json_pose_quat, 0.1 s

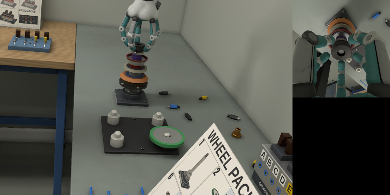R 677 63 1026, 0 0 -100, -42 -91 0, 55, tips 0 -35 146, 35 -11 146, 21 29 147, -21 29 146, -34 -11 147. Base. Camera 45 -884 1384, 53 73 -43, 84 -53 14
{"arm": {"position": [0.677, 0.063, 1.026], "rotation": [0.002, 0.977, -0.213, 0.000], "gripper": 0.055, "thumb": [0.000, -0.035, 0.146], "index": [0.035, -0.011, 0.146], "middle": [0.021, 0.029, 0.147], "ring": [-0.021, 0.029, 0.146], "little": [-0.034, -0.011, 0.147]}, "base": [0.000, 0.000, 0.000]}

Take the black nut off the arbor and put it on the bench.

{"arm": {"position": [0.678, 0.064, 1.027], "rotation": [0.002, 0.904, -0.427, -0.001], "gripper": 0.052, "thumb": [0.000, -0.033, 0.146], "index": [0.033, -0.010, 0.146], "middle": [0.019, 0.026, 0.147], "ring": [-0.020, 0.027, 0.146], "little": [-0.031, -0.010, 0.147]}}
